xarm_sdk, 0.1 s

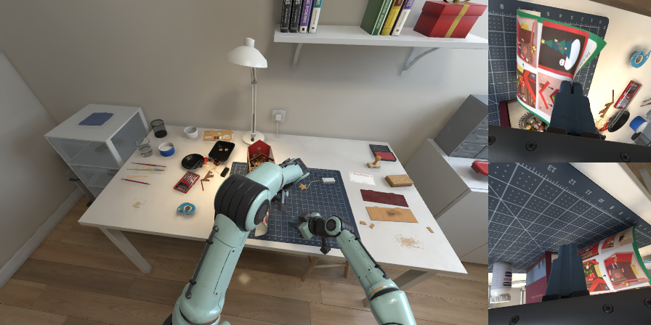R 418 286 73, -5 67 -74, -100 -8 0, 0. L 343 405 162, -29 37 -88, -62 63 47, 2. Camera 6 65 820, 44 58 -69, 80 -61 0
right.set_servo_cartesian([418.2, 286.5, 73.0, -179.8, 42.2, -85.2])
right.set_gripper_position(0)
left.set_servo_cartesian([342.9, 404.6, 161.6, 152.0, 2.7, -136.9])
left.set_gripper_position(15)

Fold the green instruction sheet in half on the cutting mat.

right.set_servo_cartesian([418.1, 286.6, 73.0, -179.8, 42.2, -85.2])
right.set_gripper_position(3)
left.set_servo_cartesian([349.2, 399.2, 133.9, 171.1, 3.3, -135.9])
left.set_gripper_position(10)
